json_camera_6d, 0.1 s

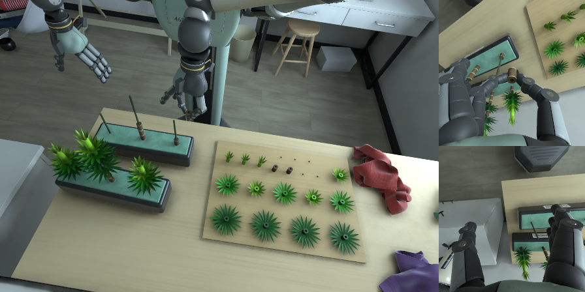R -436 -242 778, -8 55 83, 99 16 -1, 126, tips 0 -75 145, 23 74 147, 0 74 147, -23 74 147. L -90 -102 720, -16 63 76, 78 55 -30, 11, tips 0 15 145, 23 -78 145, 0 -13 146, -23 -84 143. Base. Camera 805, 8 -54 -84
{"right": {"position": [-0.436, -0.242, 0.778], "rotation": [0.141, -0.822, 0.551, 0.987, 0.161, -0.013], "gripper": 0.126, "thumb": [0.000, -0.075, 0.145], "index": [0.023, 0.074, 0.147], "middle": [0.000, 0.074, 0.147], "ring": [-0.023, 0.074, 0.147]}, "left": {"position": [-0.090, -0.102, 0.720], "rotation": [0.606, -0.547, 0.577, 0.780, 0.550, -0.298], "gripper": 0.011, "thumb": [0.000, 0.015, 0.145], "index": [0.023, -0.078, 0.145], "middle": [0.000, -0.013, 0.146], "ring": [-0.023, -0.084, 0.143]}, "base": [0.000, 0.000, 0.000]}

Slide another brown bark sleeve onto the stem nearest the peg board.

{"right": {"position": [-0.436, -0.241, 0.778], "rotation": [0.141, -0.822, 0.552, 0.987, 0.161, -0.013], "gripper": 0.126, "thumb": [0.000, -0.075, 0.145], "index": [0.023, 0.074, 0.147], "middle": [0.000, 0.074, 0.147], "ring": [-0.023, 0.074, 0.147]}, "left": {"position": [-0.125, -0.107, 0.714], "rotation": [0.606, -0.544, 0.581, 0.779, 0.553, -0.295], "gripper": 0.000, "thumb": [0.000, 0.007, 0.142], "index": [0.023, -0.078, 0.145], "middle": [0.000, -0.001, 0.141], "ring": [-0.023, -0.085, 0.143]}, "base": [0.000, 0.000, 0.000]}
